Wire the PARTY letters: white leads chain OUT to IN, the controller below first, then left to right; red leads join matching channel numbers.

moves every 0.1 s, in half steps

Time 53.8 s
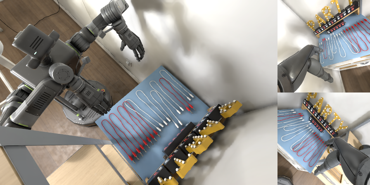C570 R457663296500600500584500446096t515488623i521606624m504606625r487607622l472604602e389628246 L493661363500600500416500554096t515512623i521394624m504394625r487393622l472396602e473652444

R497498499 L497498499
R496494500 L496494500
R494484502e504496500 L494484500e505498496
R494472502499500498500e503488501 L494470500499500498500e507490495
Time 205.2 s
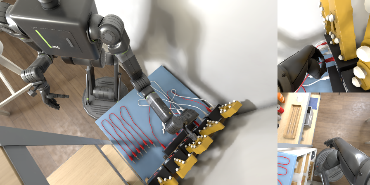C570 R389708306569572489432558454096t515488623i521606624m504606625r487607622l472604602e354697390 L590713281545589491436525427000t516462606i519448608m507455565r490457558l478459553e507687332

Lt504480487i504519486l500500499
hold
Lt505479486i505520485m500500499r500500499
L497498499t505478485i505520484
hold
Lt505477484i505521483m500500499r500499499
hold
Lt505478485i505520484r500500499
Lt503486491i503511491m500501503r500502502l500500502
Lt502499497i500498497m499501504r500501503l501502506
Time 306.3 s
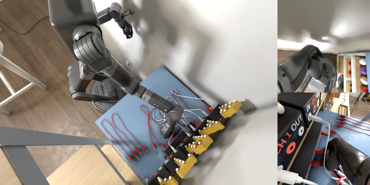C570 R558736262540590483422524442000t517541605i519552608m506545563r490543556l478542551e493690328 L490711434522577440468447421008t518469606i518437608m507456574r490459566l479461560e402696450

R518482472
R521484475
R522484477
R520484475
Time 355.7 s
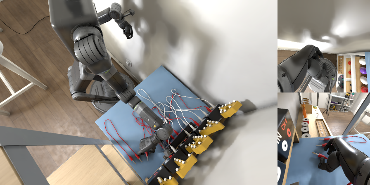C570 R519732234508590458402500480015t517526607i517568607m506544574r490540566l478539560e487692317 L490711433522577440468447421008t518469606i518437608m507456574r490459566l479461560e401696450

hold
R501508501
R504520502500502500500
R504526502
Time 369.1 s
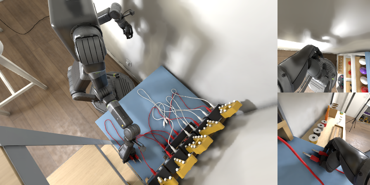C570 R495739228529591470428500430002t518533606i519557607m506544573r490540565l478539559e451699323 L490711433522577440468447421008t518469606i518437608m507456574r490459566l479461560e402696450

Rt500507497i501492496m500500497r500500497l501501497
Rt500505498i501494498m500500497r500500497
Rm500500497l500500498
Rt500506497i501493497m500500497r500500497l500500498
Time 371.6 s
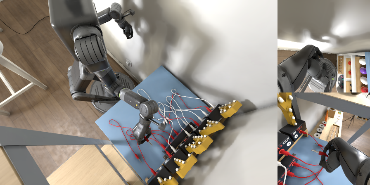C570 R519706255534590474427508432002t518534607i518556608m507545563r490543556l478542551e469698331 L490711433522577440468447421008t518469606i518437608m507456574r490459566l479461560e402696450

R602502552512498492500t500506497i501494497
R603502551512498492500
R602506544510500490500
R598510531510504490500t501506497
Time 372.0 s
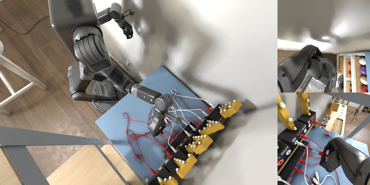C570 R537707264539590480428516432002t517534607i518557609m507545563r490543556l478542551e483695335 L490711433522577440468447421008t518469606i518437608m507456574r490459566l479461560e401696450

R593514517510506490500e562474499
R588518505509506492500
R572520492507504493500t501507496i502492495
R556518486504502496500t501509496i502491495
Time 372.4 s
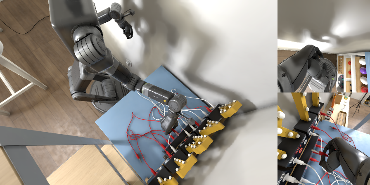C570 R557711267544589485427525437002t518534607i518557609m507545563r490543556l478542551e495689334 L490711433522577440468447421008t518469606i518437608m507456574r490459566l479461560e401696450

R536514485t501510495i502490494
R523508489t501511494i502488493
R509504495t501510495i502489494
Rt500506497i501493496
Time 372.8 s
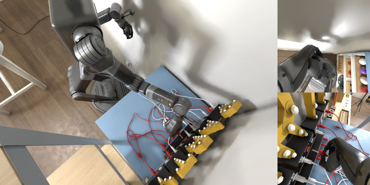C570 R563713264544588485427526437002t518534607i519556609m507545563r490543556l478542551e499687332 L490711433522577440468447421008t518469606i518437608m507456574r490459566l479461560e401696450

hold
hold
R501498501
hold
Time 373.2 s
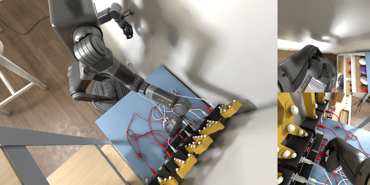C570 R563713264544588485427526437002t518534607i518557609m507545563r490543556l478542551e499687332 L490711433522577440468447421008t518469606i518437608m507456574r490459566l479461560e401696450

hold
R503496500500498500500
R507494496501494499500
R509494492501492499500
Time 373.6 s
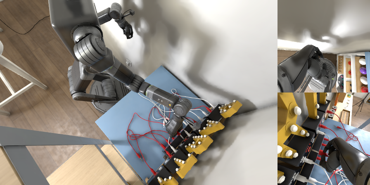C570 R564713263545588486428527436002t518534607i518557609m507545563r490543556l478542551e499687331 L490711433522577440468447421008t518469606i518437608m507456574r490459566l479461560e401696450

R510496490500494500500
R509498492500496500500
R510498493
hold
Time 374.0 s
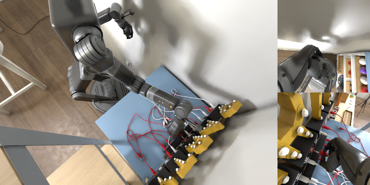C570 R566713261546588488430527434002t518534607i518557609m507545563r490543556l478542551e500686329 L490711433522577440468447421008t518469606i518437608m507456574r490459566l479461560e401696450

hold
R501498501
hold
hold
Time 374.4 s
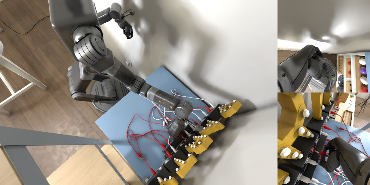C570 R566713261546588488430527434002t518534607i518557609m507545563r490543556l478542551e501686329 L490711433522577440468447421008t518469606i518437608m507456574r490459566l479461560e401696450

hold
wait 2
R503498497t501510495i502489493m500500501r500499501
R507498493t502515492i504485490
R509498492
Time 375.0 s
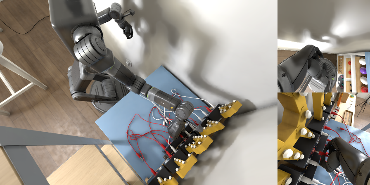C570 R567713260546588488430527434002t518534607i518557609m507545563r490542556l478542551e501686328 L490711433522577440468447421008t518469606i518437608m507456574r490459566l479461560e401696450

R509498492t502516492i504484490r499501500
R512498489m500500499
R515498486t502519489i504482487
R515498486t503522487i505479484
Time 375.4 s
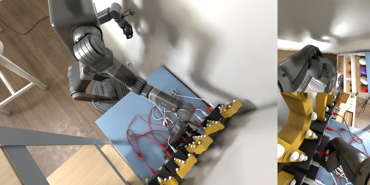C570 R568713258545588488430527434001t516534606i518556609m507545563r489543556l478542551e503684326 L490711433522577440468447421008t518469606i518437608m507456574r490459566l479461560e401696450

R515498486t504524484i506477481
R517498486t506527482i507475479
R519498485t506529479i507473476
R517498486t507530478i508472474
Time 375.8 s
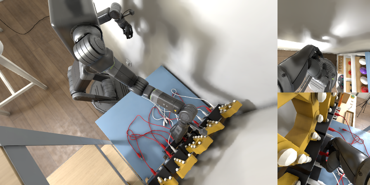C570 R571713256545588488430527434001t516535606i518557609m507545563r489543556l478542551e505683325 L490711433522577440468447421008t518469606i518437608m507456574r490459566l479461560e401696450

R514498489
R512498492
hold
hold
R501500499
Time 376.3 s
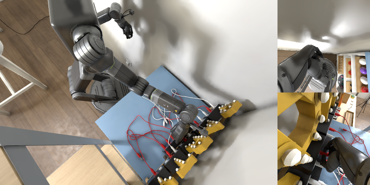C570 R571713256545588488430527434001t516536606i518558609m507545563r489543556l478542551e506682324 L490711433522577440468447421008t518469606i518437608m507456574r490459566l479461560e401696450

R494500506
hold
R496500507t506527480i508471475r500500499
hold
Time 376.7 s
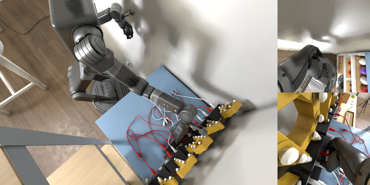C570 R571713256546588488430527434001t517536606i518558609m507545563r489543556l478542551e505683325 L490711433522577440468447421008t518469606i518437608m507456574r490459566l479461560e401696450

Rt506528478i508471473
hold
R500496503
hold
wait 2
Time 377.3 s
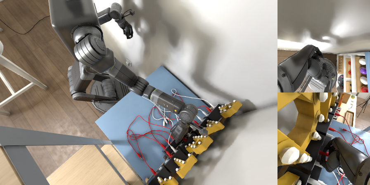C570 R571713256545588488430527434001t517536606i518558609m507545563r490543556l478542551e505683325 L490711433522577440468447421008t518469606i518437608m507456574r490459566l479461560e401696450

R500498503500500500500
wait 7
Rt504524484i506474480
Rt501510495i502489494
Rt500499500i500501500
Rt500499500
Rt500498500i500502500
R501500501t500498500i500502500
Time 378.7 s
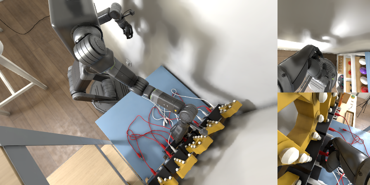C570 R571713257545588489430527434004t517534606i518560609m507545563r490543556l478542551e505683325 L490711433522577440468447421008t518469606i518437608m507456574r490459566l479461560e401696450

Rt500494501i499505499m500500501r500499501l500500501
Rt500493500i499506499m500499505r500498504l501498503
Rt500496500i499504499m500499506r500499503l501497504
Rt500500499m500500506r500499506l500499504
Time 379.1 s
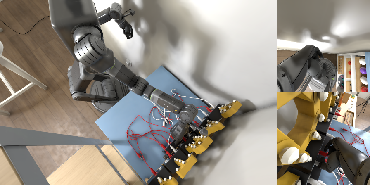C570 R571713256545588489430527434012t517527607i517565608m507544568r490541559l478540554e505683325 L490711433522577440468447421008t518469606i518437608m507456574r490459566l479461560e401696450

Rt500502500i500499500m500500506l500500502
Rm500500505r500500502l501500502
R500496503m500499504r500500502l501500502
R496490504m500500502r500500502
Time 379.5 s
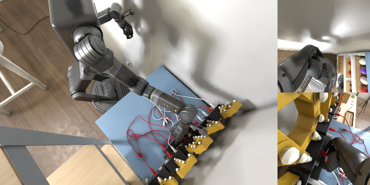C570 R571713256545588489430527434010t517529607i517565608m507543574r490541563l478540557e505683325 L490711433522577440468447421008t518469606i518437608m507456574r490459566l479461560e401696450

R488484508l500500502
R477478516496504501500r500500502
R468476527494508503500
R456484547491516508500r500499501l501500501
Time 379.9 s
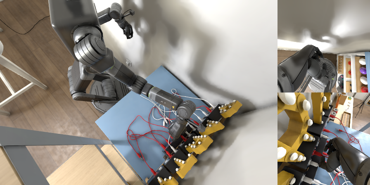C570 R565708260544588485428525436009t517529607i517565608m507544574r490541565l478540559e503684328 L490711433522577440468447421008t518469606i518437608m507456574r490459566l479461560e401696450

R446496565487524512500
R446512568484532515500
R455520557485534514500
R463530543488536514500
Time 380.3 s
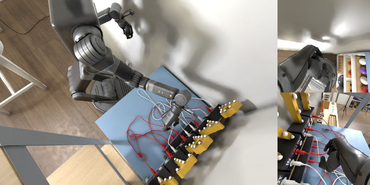C570 R554711272530590468413512451009t517529607i517565608m507544574r490540566l479540559e498688338 L490711433522577440468447421008t518469606i518437608m507456574r490459566l479461560e401696450

R471534533491534511500l500499500
R475536529491536511500
R477536528494534511500
R480528525495528510500
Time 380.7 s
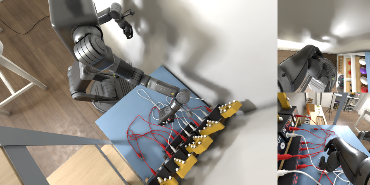C570 R548719277514589457404502473009t517529607i517565608m507544574r490540566l479539559e499687342 L490711433522577440468447421008t518469606i518437608m507456574r490459566l479461560e401696450

R485520517496520507500
R491510508497512503500
hold
hold
R501498501
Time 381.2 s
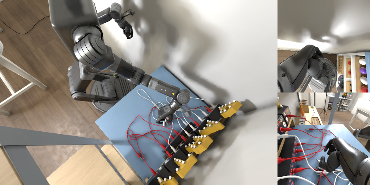C570 R547721278509589455402500480009t517529607i517565608m507544574r490540566l479539559e500686343 L490711433522577440468447421008t518469606i518437608m507456574r490459566l479461560e401696450

hold
R501506501500502500500
R503522500501508501500
R501538499504514502500
R503550497506520500500
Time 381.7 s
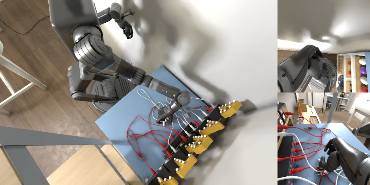C570 R547725278506589456401500485009t517529607i517565608m507544574r490540566l479539559e502685342 L490711433522577440468447421008t518469606i518437608m507456574r490459566l479461560e401696450

R504552496504520499500
R510542488503518500500
R513532482501514501500
R513526482500510500500
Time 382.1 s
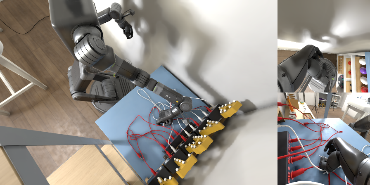C570 R548735276500590457400499498009t517529607i517565608m507544574r490540566l479539559e508681336 L490711433522577440468447421008t518469606i518437608m507456574r490459566l479461560e401696450

R509522489501506499500
R507516502
R504510513
R502504523
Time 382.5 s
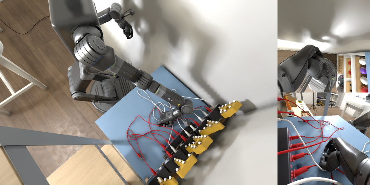C570 R550738275500591458400500501010t518529606i517565608m507544574r490540566l479539559e510679333 L490711433522577440468447421008t518469606i518437608m507456574r490459566l479461560e401696450

R502502528
R501502530
R502502526
R501504516t497499500
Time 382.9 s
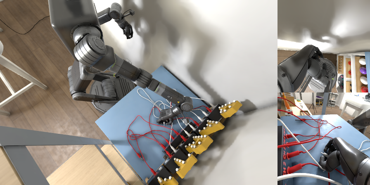C570 R550739279500591458400501502009t520530606i517565608m507544574r490540566l479539559e510679336 L490711433522577440468447421008t518469606i518437608m507456574r490459566l479461560e401696450

Rt496499500
R501504507t495499500r500501501
R501504507
Rt494499500m499500501
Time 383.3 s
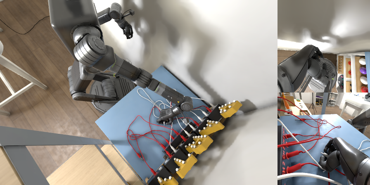C570 R550739279500591458400501502009t520530606i517565608m507544574r490540566l479539559e510679336 L490711433522577440468447421008t518469606i518437608m507456574r490459566l479461560e401696450

hold
Rt493498500
hold
hold
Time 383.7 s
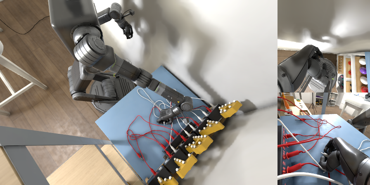C570 R550739279500591458400501502010t518529606i517565608m506544574r490541567l479539559e510679336 L490711433522577440468447421008t518469606i518437608m507456574r490459566l479461560e401696450

Rt494499501
Rt494500501r500499500
Rt497502501i500496500
Rt499504500i501495500
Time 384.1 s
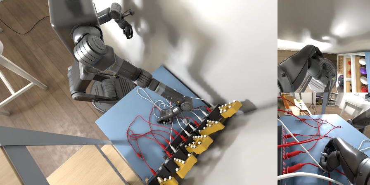C570 R550739279500591458400501502009t518529607i518564608m506544574r490540566l479539559e510679336 L490711433522577440468447421008t518469606i518437608m507456574r490459566l479461560e401696450

Rt500504500i501495500
Rt499503500i501494500
Rt498502500i500494500
Rt497502500i500494500
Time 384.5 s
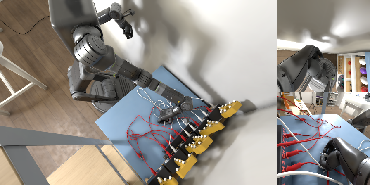C570 R550739280500591458400501502002t520533607i519557609m506544574r490540567l479539559e510679336 L490711433522577440468447421008t518469606i518437608m507456574r490459566l479461560e401696450

Ri500500499
Rt498501499i501496498m500500499r500501499
Rt498504497i501494496m501500497r500500497l500501498
Rt498506496i501492496l501500497
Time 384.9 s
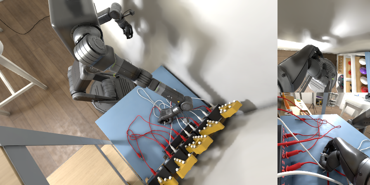C570 R550739280500591458400501502001t520534606i519556608m506544573r490540565l479539559e510679336 L490711433522577440468447421008t518469606i518437608m507456574r490459566l479461560e401696450

Rm500500497r500500497l501501497
Ri501493497m500500497r500500497l501501497
Rm500500497r500500497
Rm500500497r500500497l500500498
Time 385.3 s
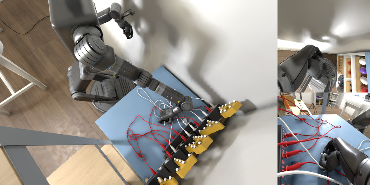C570 R550739280500591458400501502000t520535605i519555608m507544569r490540562l479540555e510679336 L490711433522577440468447421008t518469606i518437608m507456574r490459566l479461560e401696450

Rm500500497r500500497l500500498
hold
Rm500500497r500501497l500501498
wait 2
R497502497499498501500m500501498r500501499l500501499
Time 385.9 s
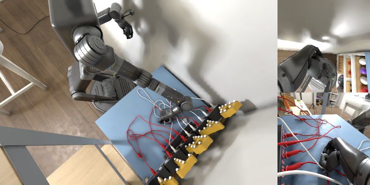C570 R550739280500591458400500502000t520535605i519555608m507544565r490541557l478541552e510679336 L490711433522577440468447421008t518469606i518437608m507456574r490459566l479461560e401696450

R496502490
R495502480499496501500
R494502476500496500500t500505499i501495498r499501499
R494500473500496500500t500504500
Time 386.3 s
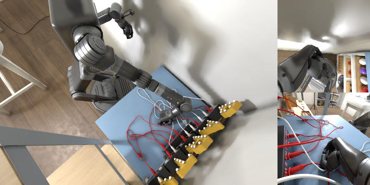C570 R549739277500590457400500499000t518537604i519551606m507545563r490542557l478542551e509680334 L490711433522577440468447421008t518469606i518437608m507456574r490459566l479461560e401696450

R494500473r500501499
R495500474500498500500t500505498i501495498
R495500480500498500500
R496500487
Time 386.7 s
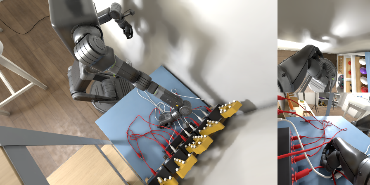C570 R548739272501591458400500498000t518537605i520551607m507545563r490543556l478542551e509680332 L490711433522577440468447421008t518469606i518437608m507456574r490459566l479461560e401696450

hold
hold
hold
hold
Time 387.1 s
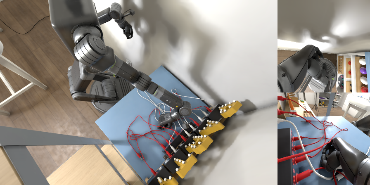C570 R548739271501591458400500498000t518537605i520551607m507545563r490543556l478542551e509680331 L490711433522577440468447421008t518469606i518437608m507456574r490459566l479461560e401696450

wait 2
R500498494t501507497i501494496
R499498487499502501500t501510496i501491495
R498500480t501510495i501491494
R498500480500504500500t501507497i499493496
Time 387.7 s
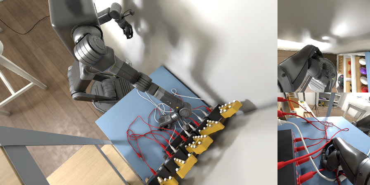C570 R548739269500590457400500499000t517539605i520550607m507545563r490543556l478542551e509680329 L490711433522577440468447421008t518469606i518437608m507456574r490459566l479461560e401696450

R498502483t501505498i500495497
R498498486500504500500t501503499i500496498m500500502r500500502l501499501
R499498493t501504499l501499502
Rt501505498i501495497m500500502r500499502
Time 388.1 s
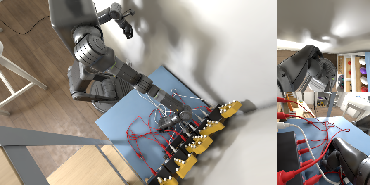C570 R547739266500591457400500501000t517539605i519550607m507545564r490543557l478541551e510679327 L490711433522577440468447421008t518469606i518437608m507456574r490459566l479461560e401696450

Rt501506498i501494497m500500502
Rt501506497i501494496
Rt502507497i502493496
Rt501506497i501495496r500500501l500500501
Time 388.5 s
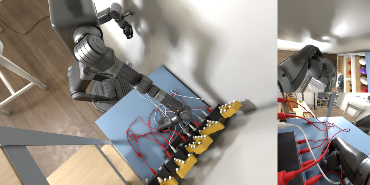C570 R547739266499591457400500501000t517539606i519550608m507544566r490542558l479541553e510679327 L490711433522577440468447421008t518469606i518437608m507456574r490459566l479461560e401696450

Rt501500500i500503499m500500502r500500502l501499503
Rt501493502i499511500m500499507r500499506l500499503
Rt500490502i498514501
Rt500490502r500499505l500499502
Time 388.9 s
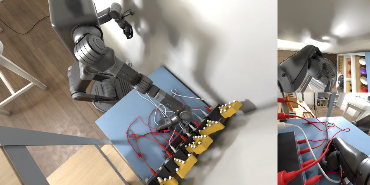C570 R547739266499591457400500501001t518535606i518559607m507543572r490541563l479540556e510679327 L490711433522577440468447421008t518469606i518437608m507456574r490459566l479461560e401696450

Rt500491501m499500502l500500503
Ri500503500r499500502l500500502
Rt500495500i500502500m500500501r499500502l500500502
hold
